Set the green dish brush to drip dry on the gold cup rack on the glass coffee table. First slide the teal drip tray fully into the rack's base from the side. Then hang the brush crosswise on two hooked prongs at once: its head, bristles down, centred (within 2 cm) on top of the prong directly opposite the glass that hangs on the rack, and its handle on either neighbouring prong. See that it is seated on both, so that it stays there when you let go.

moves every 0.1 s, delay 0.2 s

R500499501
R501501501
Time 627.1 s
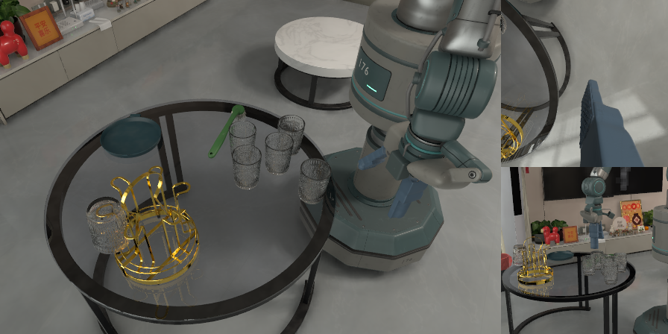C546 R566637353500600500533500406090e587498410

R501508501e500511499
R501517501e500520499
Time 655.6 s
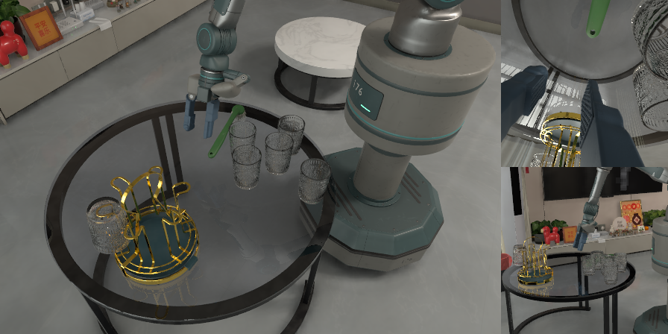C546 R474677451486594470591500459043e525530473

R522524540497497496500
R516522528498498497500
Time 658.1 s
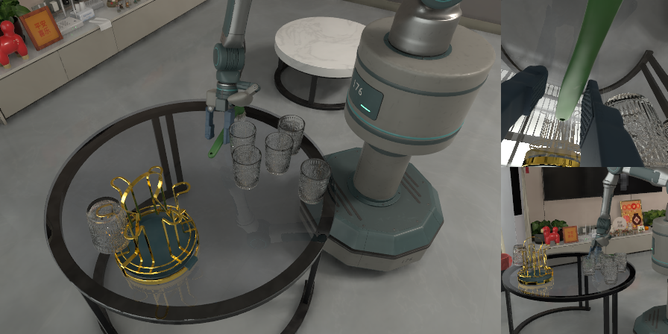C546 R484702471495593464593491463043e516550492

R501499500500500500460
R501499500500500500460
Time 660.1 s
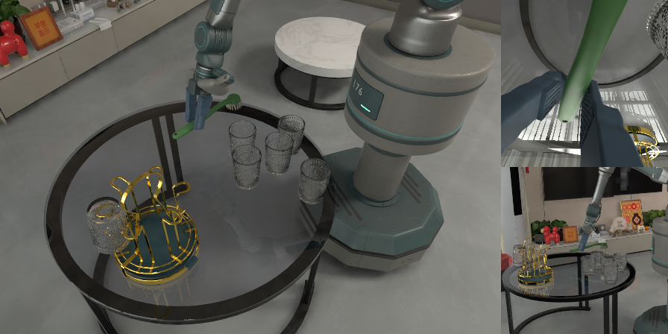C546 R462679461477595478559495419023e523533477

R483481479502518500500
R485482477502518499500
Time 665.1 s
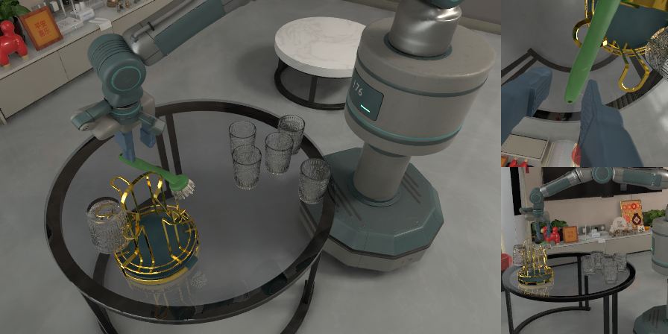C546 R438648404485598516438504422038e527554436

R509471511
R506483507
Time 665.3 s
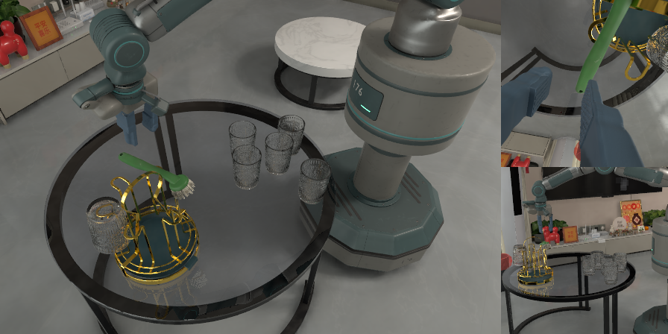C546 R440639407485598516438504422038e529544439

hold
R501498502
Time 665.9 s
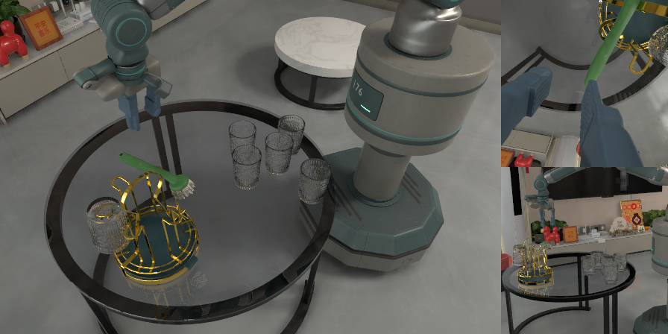C546 R441635408486598517438504422038e530540440

hold
hold
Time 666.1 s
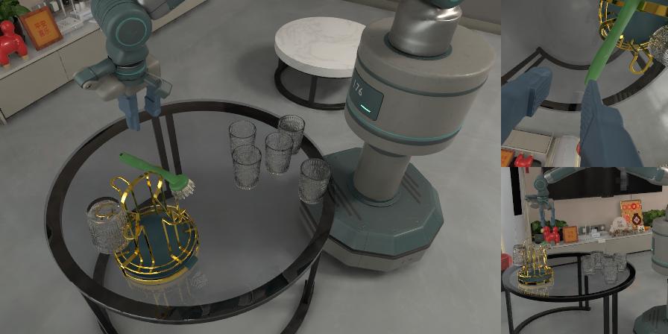C546 R441635408486598517438504422038e530540440

hold
hold
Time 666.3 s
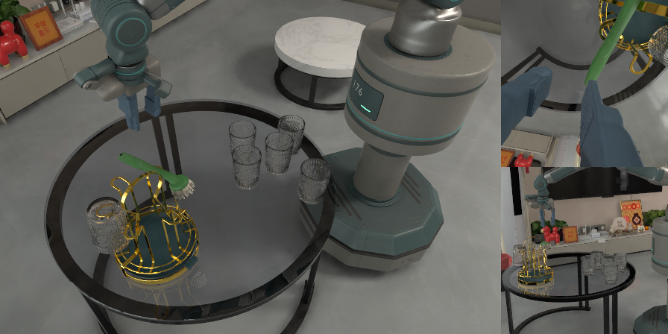C546 R441635408486598517438504422038e530540440

hold
hold
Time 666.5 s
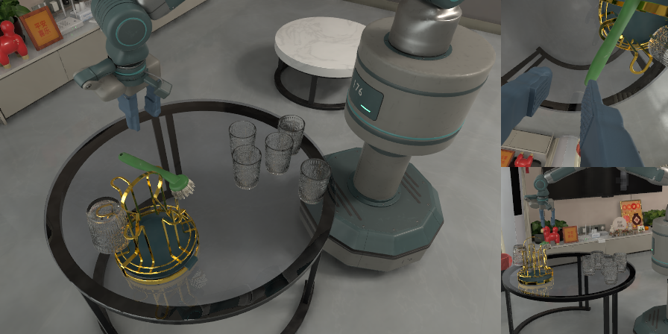C546 R441635408486598517438504422038e530540440

done
